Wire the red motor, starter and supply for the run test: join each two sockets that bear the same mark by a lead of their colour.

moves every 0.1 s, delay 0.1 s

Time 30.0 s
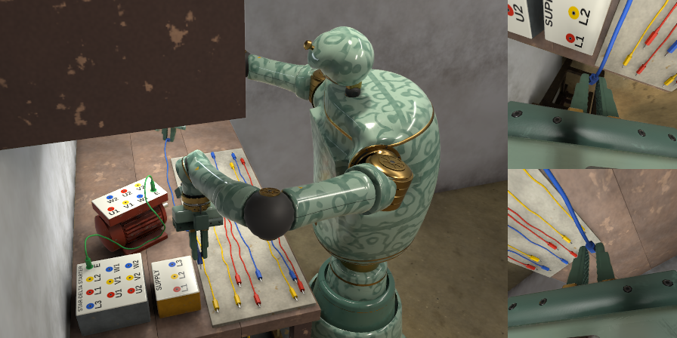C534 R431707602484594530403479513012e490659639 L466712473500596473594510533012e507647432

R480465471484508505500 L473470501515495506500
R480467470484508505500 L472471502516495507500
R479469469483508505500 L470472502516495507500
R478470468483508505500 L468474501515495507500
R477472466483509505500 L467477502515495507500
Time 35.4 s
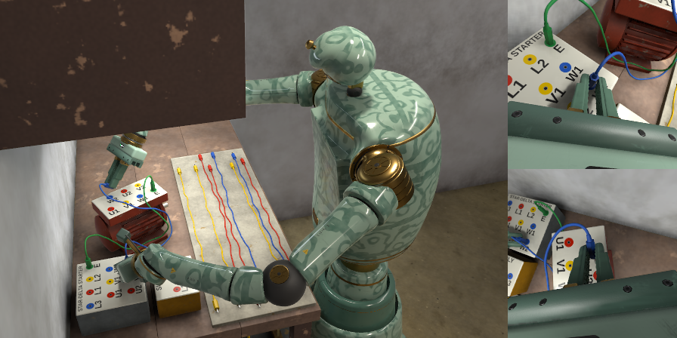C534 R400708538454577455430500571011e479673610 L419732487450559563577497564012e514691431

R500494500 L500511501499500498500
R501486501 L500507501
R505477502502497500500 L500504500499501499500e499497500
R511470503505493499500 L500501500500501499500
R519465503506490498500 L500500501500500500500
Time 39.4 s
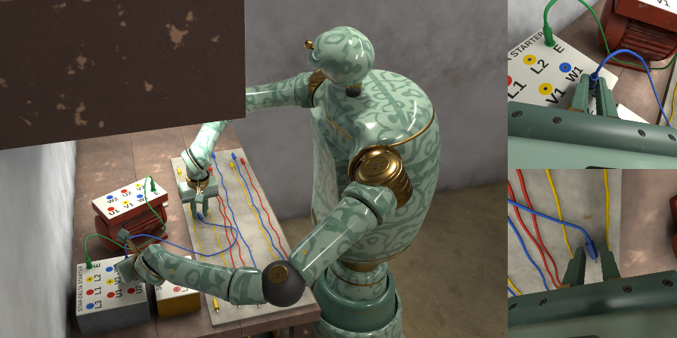C534 R459750556496599510406500465022e484684619 L419732487450559564577497563012e514691430

R501496500517500506500
R501496500517500506500
R501495500517500506500
R501495500517500506500
R501496500517500507500
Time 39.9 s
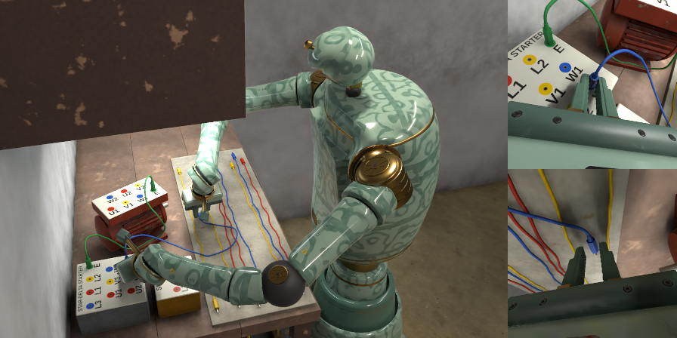C534 R459748556485590541406500465022e479677604 L419732487450559564577497563012e514691430

R501496500517500507500
R502496499517500506500
R502496499517500506500
R501497499514500505500
R500497500511500504500
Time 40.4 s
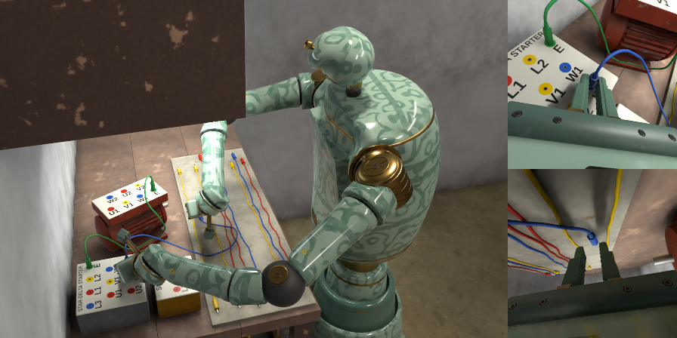C534 R460746555475570567406500465022e479672584 L419732487450559564577497563012e514691430

R500498500506500502500
hold
hold
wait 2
R501501501
hold
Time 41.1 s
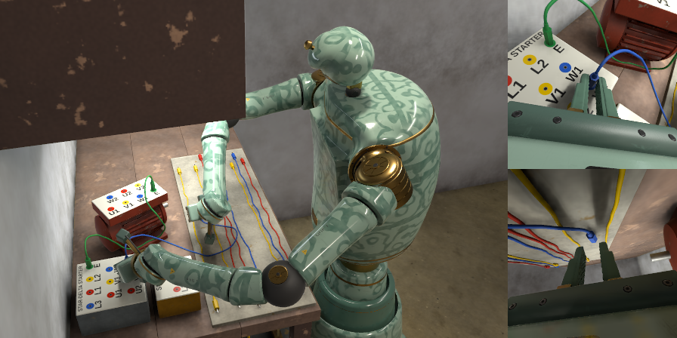C534 R460745555473564572406500465022e480671577 L419732487450559564577497563012e514691430

hold
hold
R498500502500497501500
R496502504500495501500
R497506503
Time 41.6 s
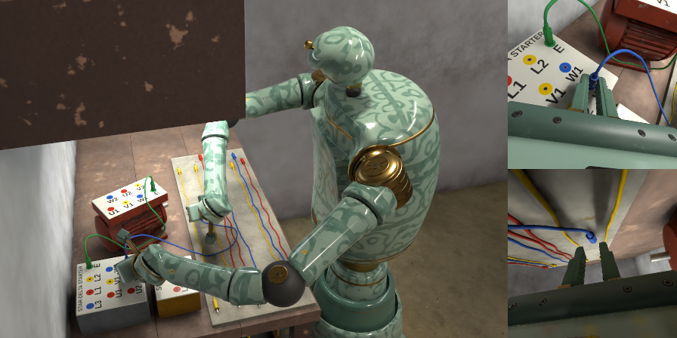C534 R459745556471564571408500462022e480672578 L419732487450559564577497563012e514691430

R499510501
R500509500
R500506500
hold
hold
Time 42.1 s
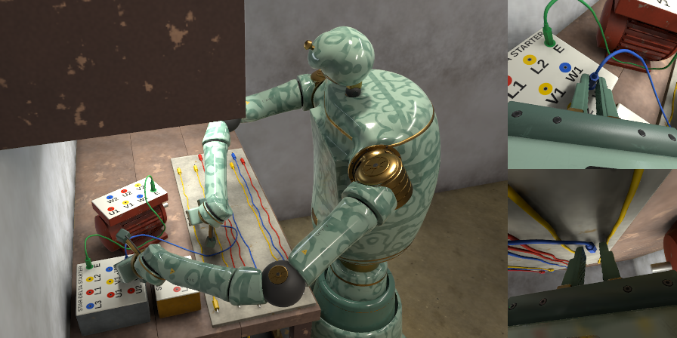C534 R458750557470564570408500461022e480675579 L419732487450559564577497563012e514691430

R501500500500500500478
hold
hold
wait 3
R502492501
R503483501
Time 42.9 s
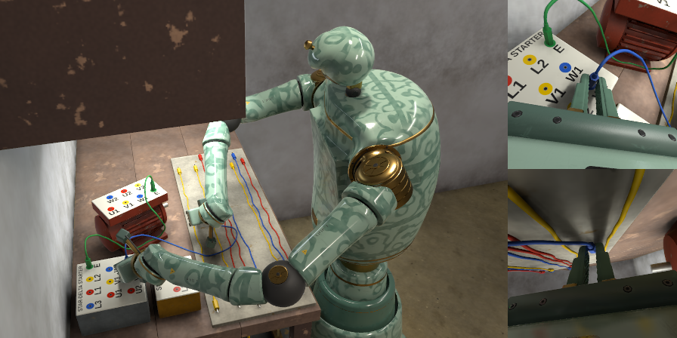C534 R458750556469564571408500460012e480676579 L419732487450559564577497563012e514691430

R503471501
R503463500499500500500e496469505
R501460499496503501500e497466510
R499459500492506501500e497466515
R497459498488507502500e498468521
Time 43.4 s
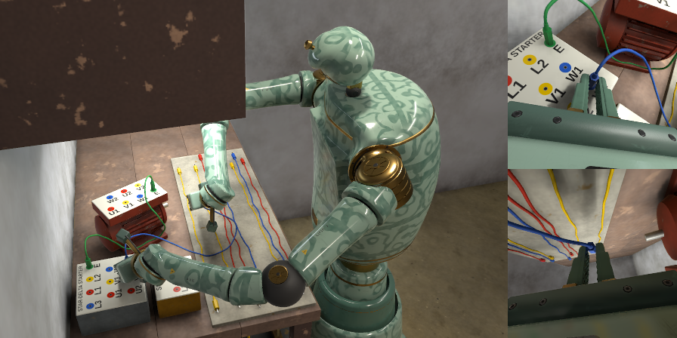C534 R460734556470566569408498462012e478661582 L419732487450559564577497563012e515691430

R495459498485509503500
R493460497484510503500
R491462496485509503500
R488462495485509503500
R486463494484509503500
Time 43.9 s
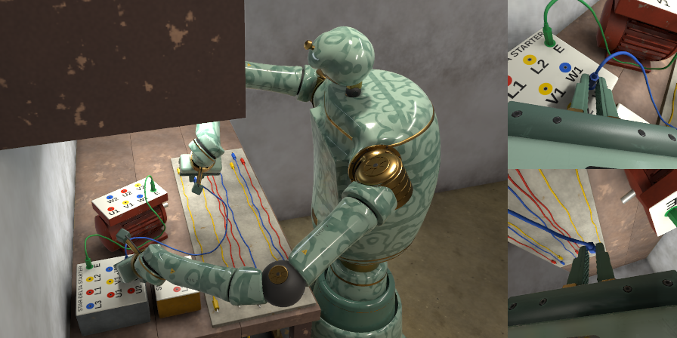C534 R457712555476581553403485479012e479645594 L419732487450559564577497563012e514691430

R484464493484509503500e503491518
R482466492484509503500e503493515
R480468492484509503500e503493512
R478468492484509503500e502495508
R476470491485509503500
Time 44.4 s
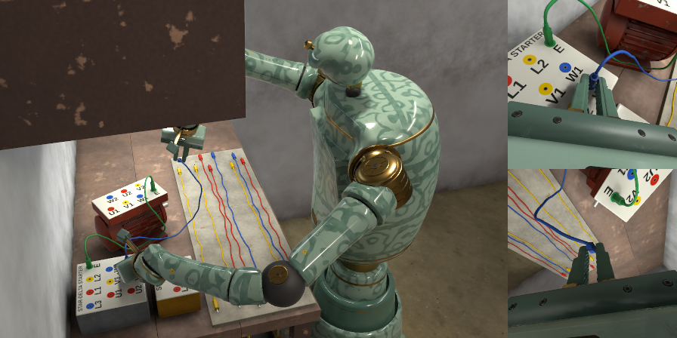C534 R447692551478593530403476503012e481639603 L419732487450559564577497563012e514691430

R473472490484509503500
R472475490484508503500
R470477490484509504500
R467480489484509504500
R465483488484509504500
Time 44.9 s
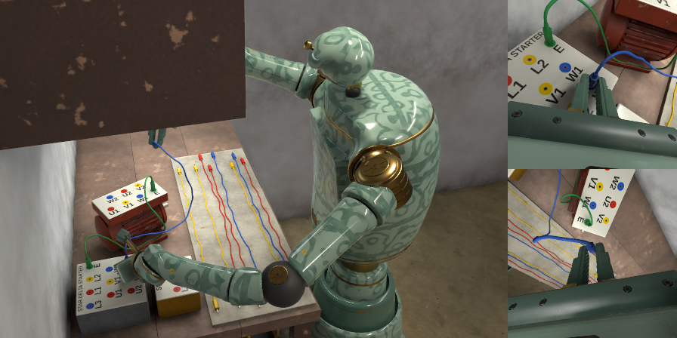C534 R432678545476597505407476527012e481638604 L419732487450559564577497563012e514691430

R464489488484509504500
R463495489484509504500
R461502490484509504500
R462510491484509504500
R466519492484509504500
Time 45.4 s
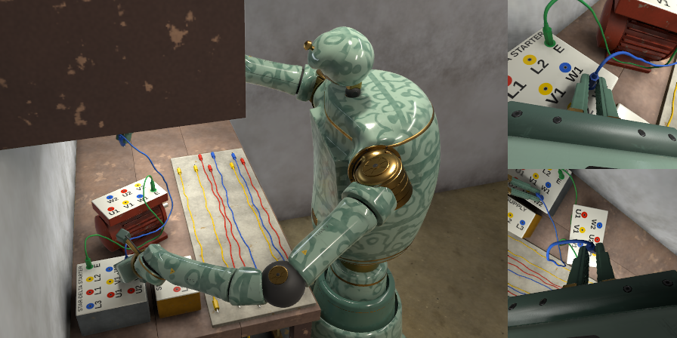C534 R412673539469593481415482549012e479643597 L419732487450559564577497563012e514691430

R471527495484510504500
R478533498484510504500
R485538500484509504500
R493540501487507503500
R499540502490506502500
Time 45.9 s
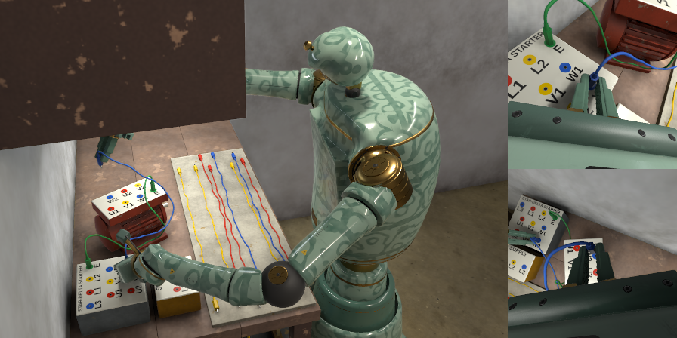C534 R397688537458582460426494567012e477658601 L419732487450559564577497563012e514691430

R504537503494503501500e504522519
R507531503
R507522502500500500500
R506514501
R503506501
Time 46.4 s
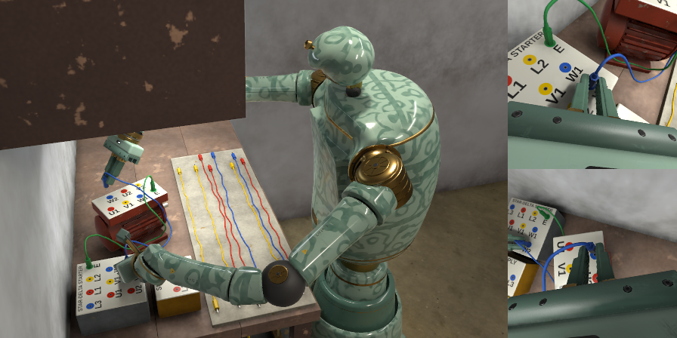C534 R399706538454577455430500571012e479669610 L419732487450559564577497563012e515691430

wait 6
R500499500
hold
hold
R501503500
R502506500
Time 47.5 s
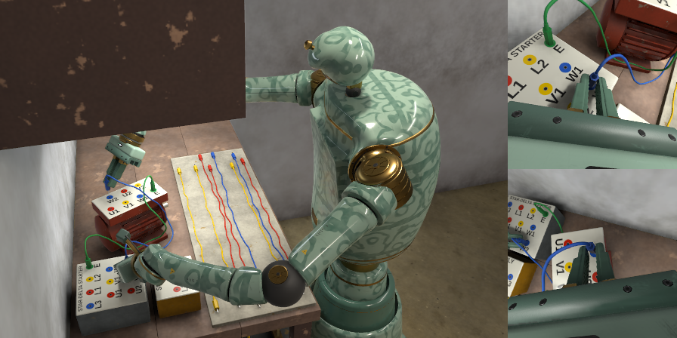C534 R399708538455577455430500571012e479670610 L419732487450559564577497563012e514691430

R502508500
R501508501
R500507501
R500507500
R501506501500500500500
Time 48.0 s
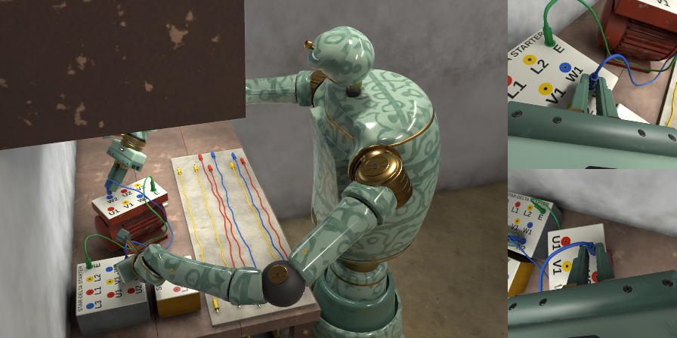C534 R400711538454577455429500571012e479672611 L419732487450559564577497563012e515691430

hold
hold
hold
R501505500501500499500
R501510500502500498500
R501513500502500498500
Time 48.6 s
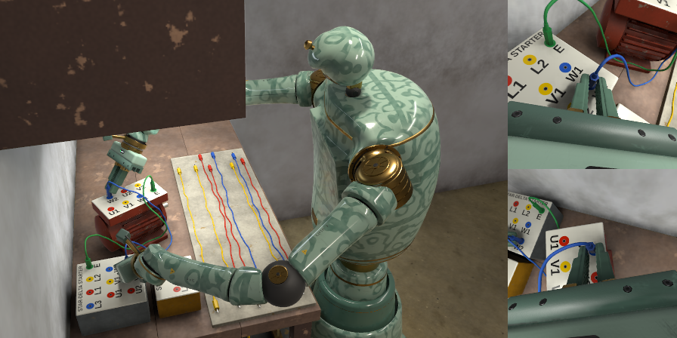C534 R400713538454576455430500571012e479673611 L419732487450559564577497563012e514691430

R501513500502500498500
R501513501
hold
hold
R501506501501500498500 L500499500
R501499501500500499500 L500498500
